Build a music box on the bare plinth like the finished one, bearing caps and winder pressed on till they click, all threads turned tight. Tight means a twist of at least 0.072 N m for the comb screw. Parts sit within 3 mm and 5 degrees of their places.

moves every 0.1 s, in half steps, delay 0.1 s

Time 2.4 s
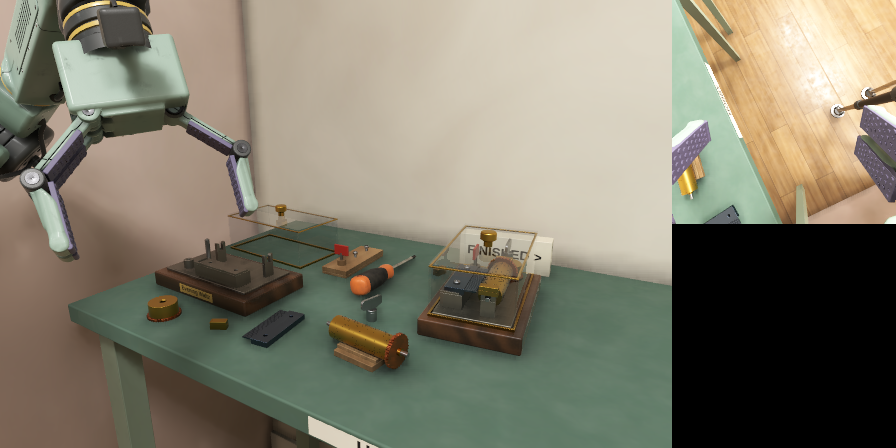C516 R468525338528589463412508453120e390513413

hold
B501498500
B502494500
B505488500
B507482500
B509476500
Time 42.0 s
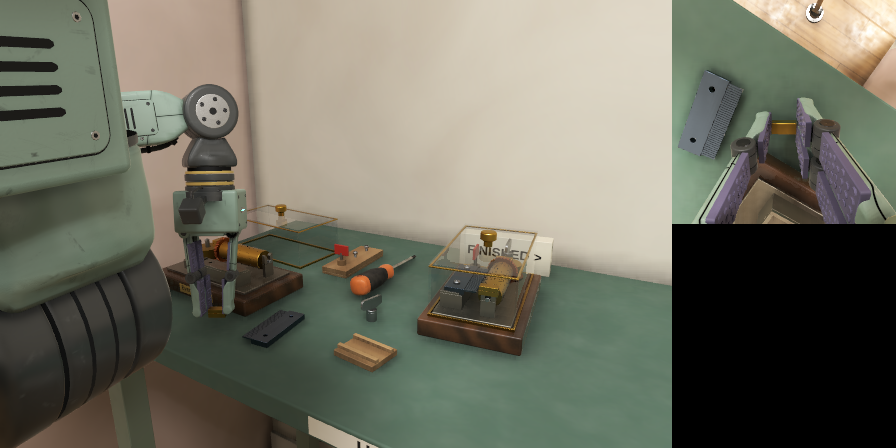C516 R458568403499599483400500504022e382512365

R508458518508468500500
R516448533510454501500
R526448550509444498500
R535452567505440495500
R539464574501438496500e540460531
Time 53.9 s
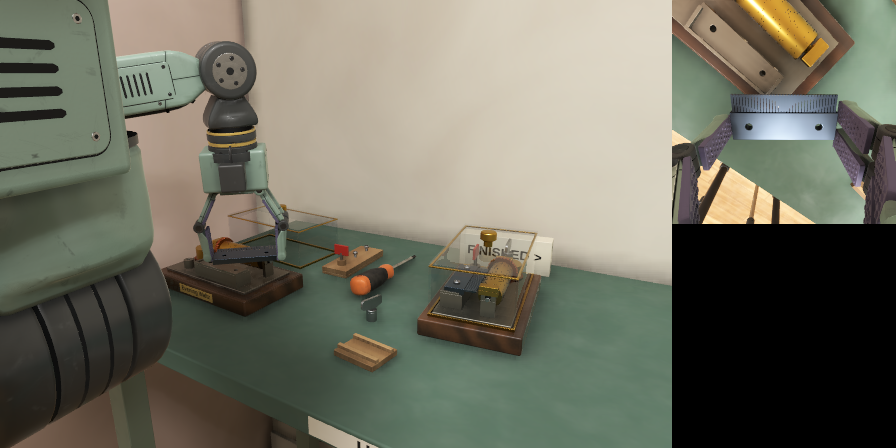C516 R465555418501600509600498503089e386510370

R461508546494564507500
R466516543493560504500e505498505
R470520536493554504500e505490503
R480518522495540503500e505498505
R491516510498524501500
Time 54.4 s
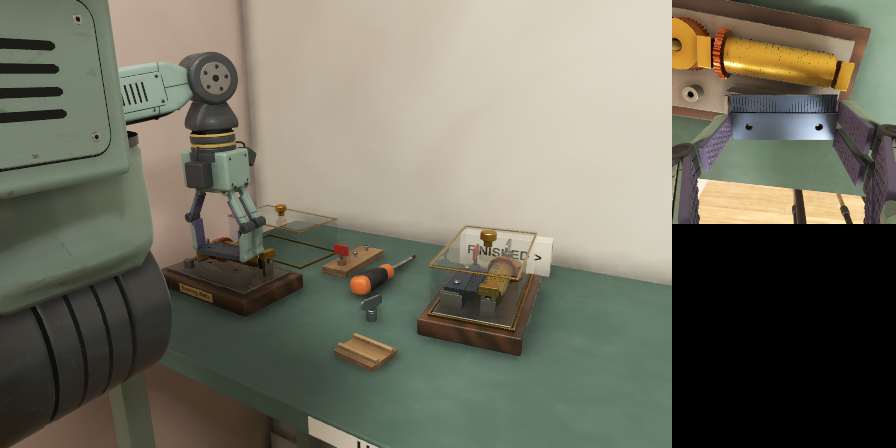C516 R454559431500600501584500446089e387513372

R499508504498512500500
R500502500
hold
hold
R500504500
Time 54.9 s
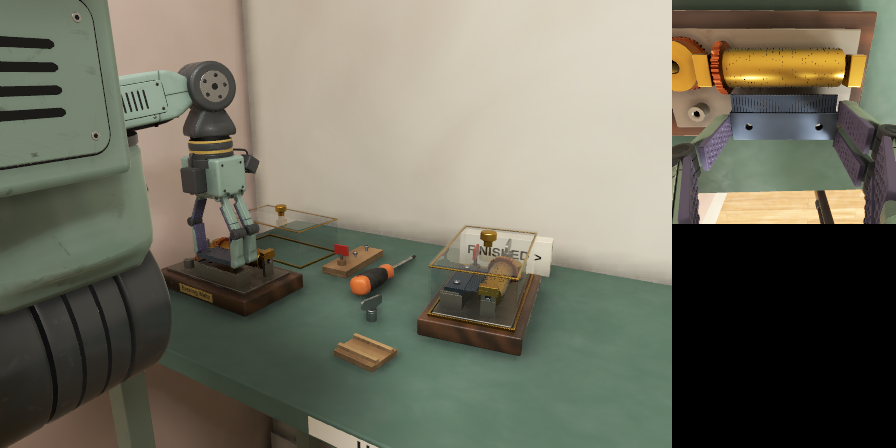C516 R454561431500600500580500440089e387514372

R500510500
R500510500
R500506500
R502502500
hold
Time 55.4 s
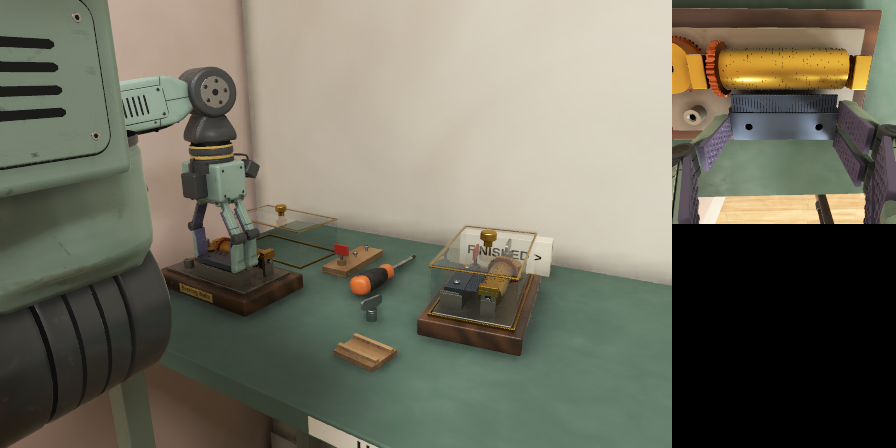C516 R454563431500600500580500440089e387515372

R500500500
R498500500
R498502500
R500504500
hold
hold
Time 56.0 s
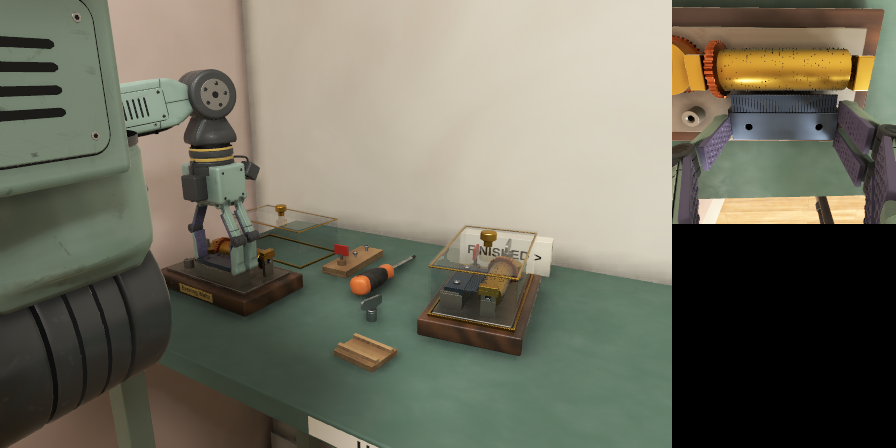C516 R454563431500600500580500440089e387515372

R500500500500500500510
hold
hold
hold
R500498500
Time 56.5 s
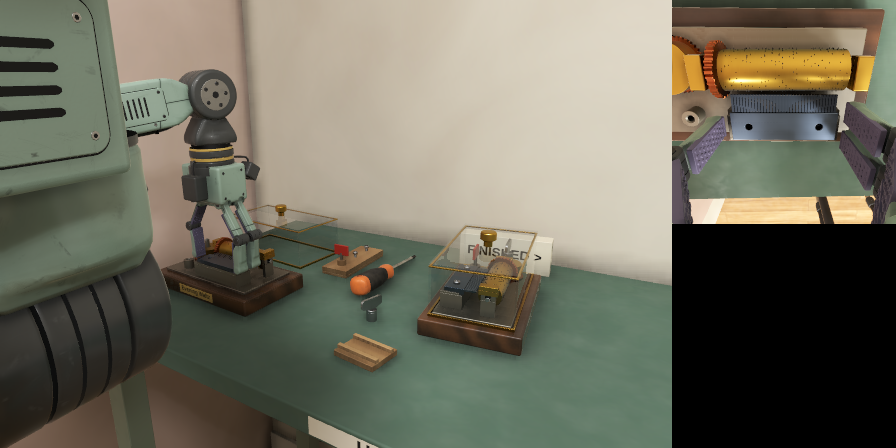C516 R454563431500600500580500440100e387515372

R500486500
R503472503502500500460
R520456511511500499460
R539446524521500497460
R562454539526502496460
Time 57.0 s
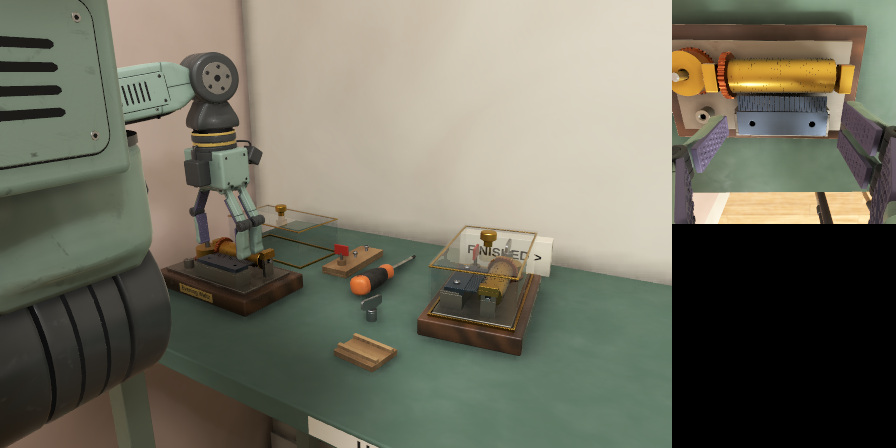C516 R457556433501600505580502440093e388513372

R582466552526502496460
R595484557519502497460
R597496558513502497460
R595504557505502497460
R595512557498502500468
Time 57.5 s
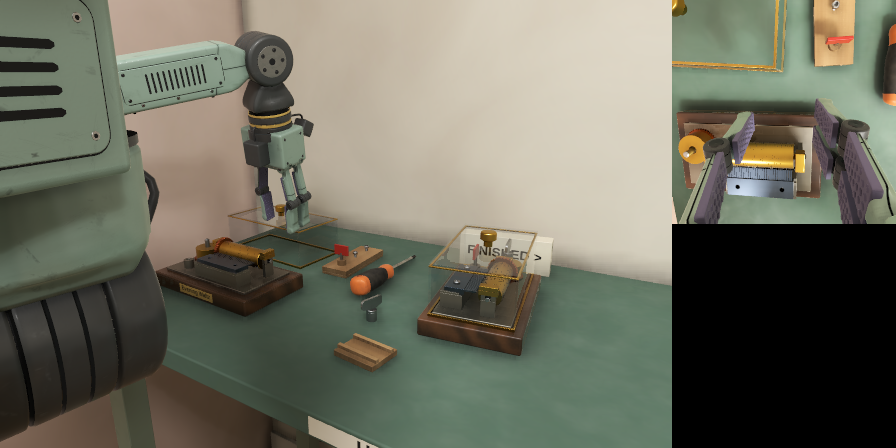C516 R479550447504597522579511440049e400507383

R593524555491500502500
R592536552485500502500
R577550544478502505500
R563558537476502504500
R538552522481502503500
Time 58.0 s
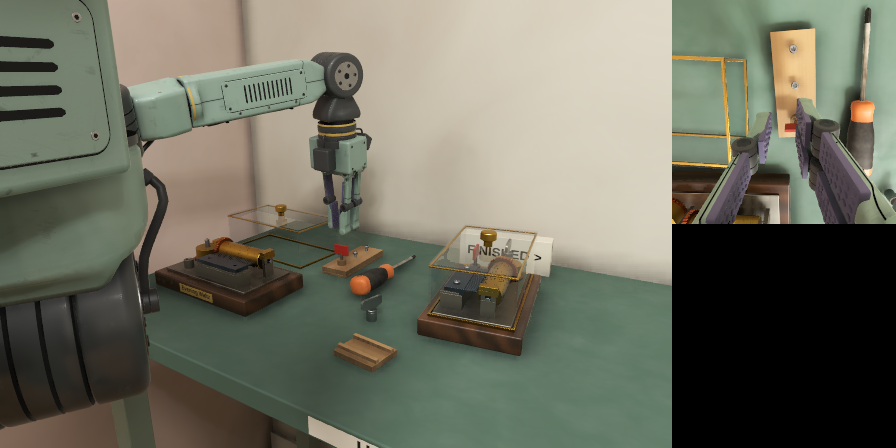C516 R502559461501600508578504438022e428510400

R515538508487500503500
R501520502
R500508500
hold
hold
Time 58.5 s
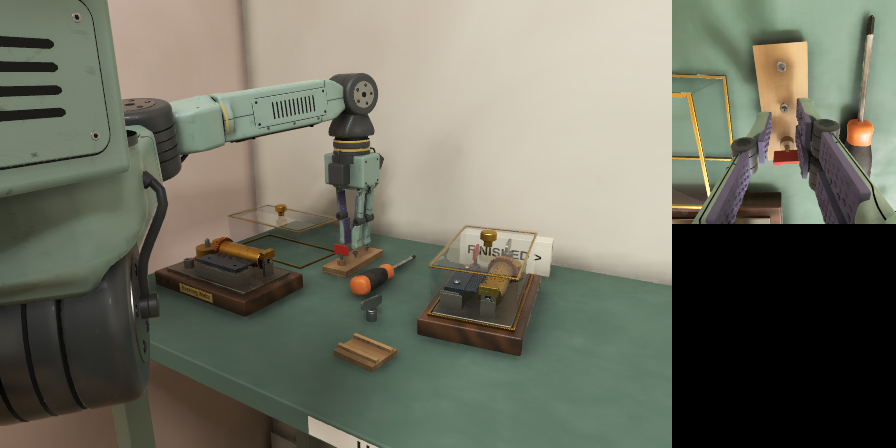C516 R506566463500600500578500438022e438515403

R500510500
R500520500
R500524500
R500520500
R500514500
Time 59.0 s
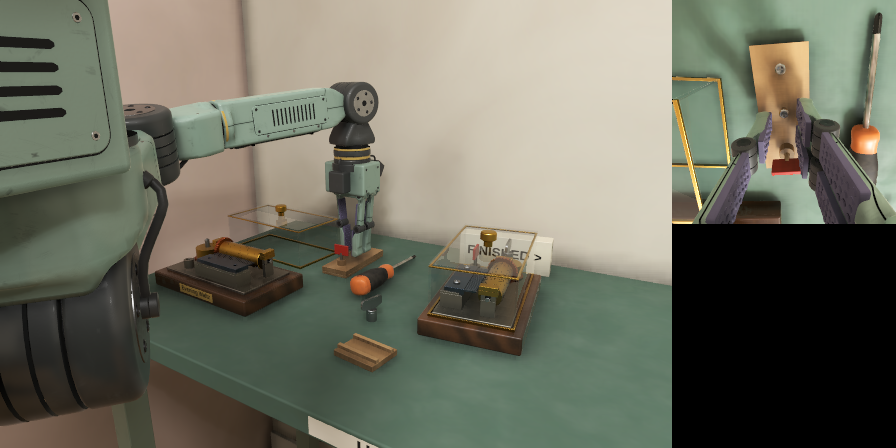C516 R506570463500600500578500438022e438517404

hold
hold
R500498500498500500478
hold
R500500500
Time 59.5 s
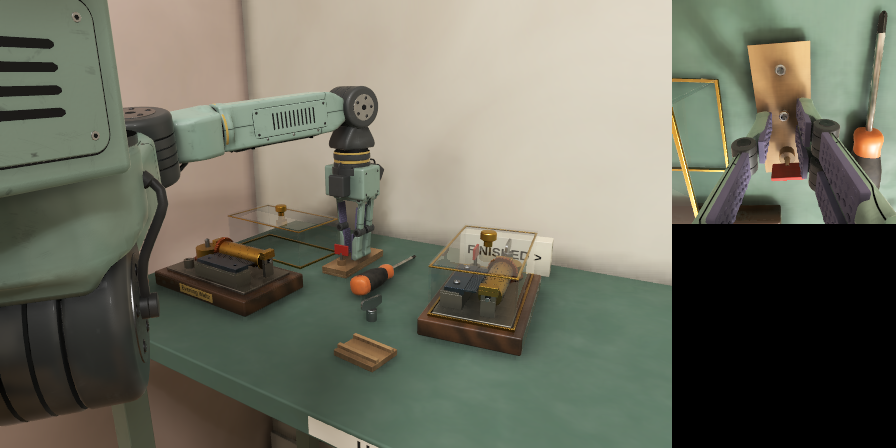C516 R506570463500600500578500438017e438517404

hold
hold
hold
hold
hold
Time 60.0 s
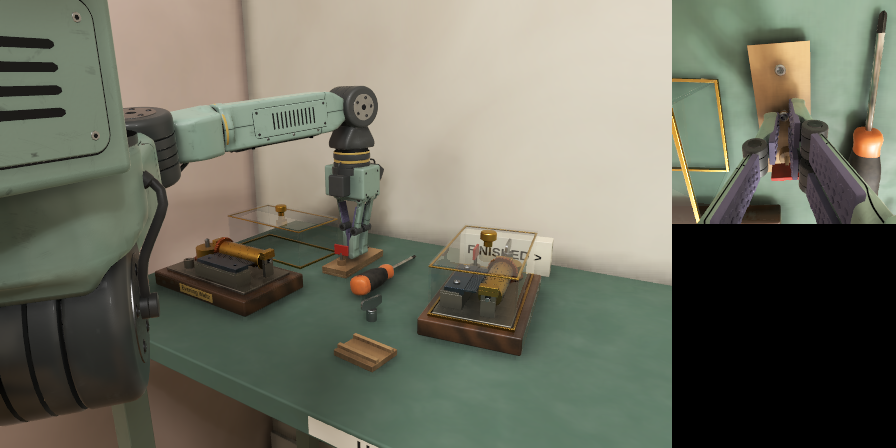C516 R506570463500600499578500438008e438517404

R500498500
R500484500
R500468500
R500474500
R500490500
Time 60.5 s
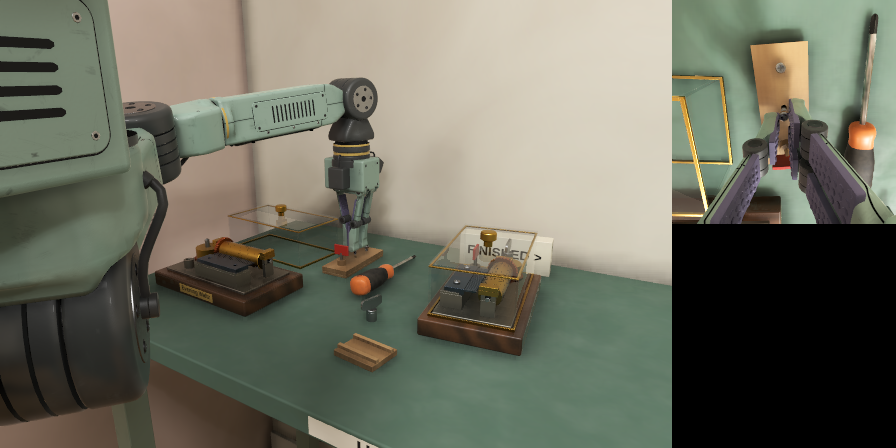C516 R506566463500600500578500438008e438515403

hold
hold
R500488500504494499500
R496474499511484499500
R485454494516468496500
R472442489520452493500
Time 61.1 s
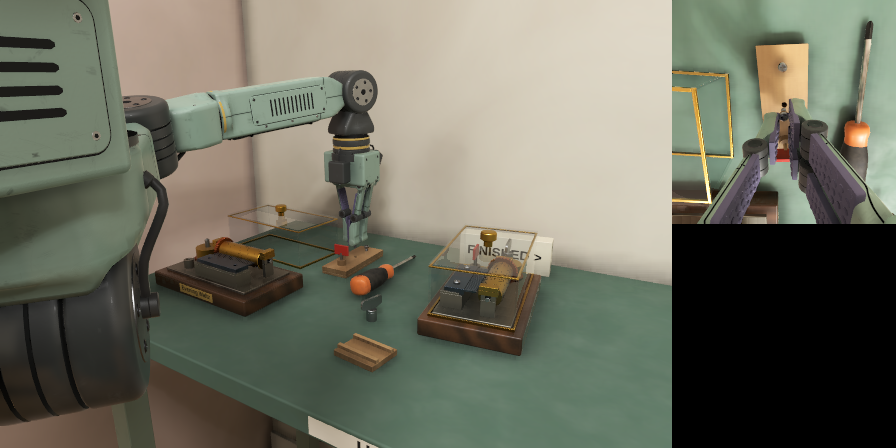C516 R505562462501600505583502445008e434511402

R454440480521442489500e423468468
R435446471518436486500
R422462466512436485500
R417474462508434484500
R413484459502432484500
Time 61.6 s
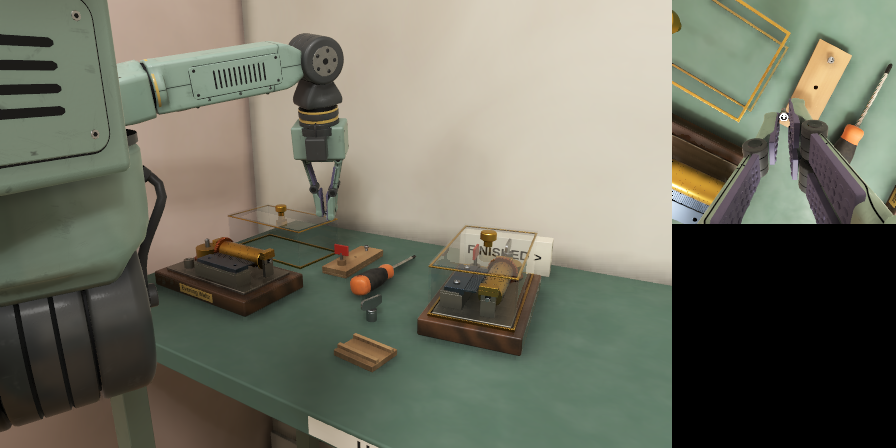C516 R492550456504597522600498491008e416505393

R409492458498432485500
R411500459491434485500
R414508457487434486500
R416512458482434489500
R416518458477434492500
